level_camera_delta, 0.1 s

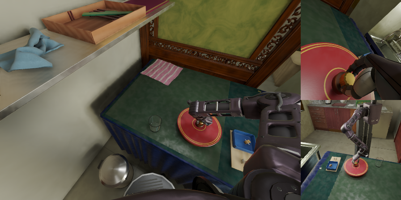R 308 627 326, -2 100 0, 99 2 14, 25, tips 14 20 105, 20 59 105, 5 57 105, -9 36 47, -18 35 43. Base. Camera 725, 0 78 62, 100 0 0

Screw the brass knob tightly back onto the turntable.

R501500501500549499485t500515496i499491498m501495498r500500500l500500500 B500500500
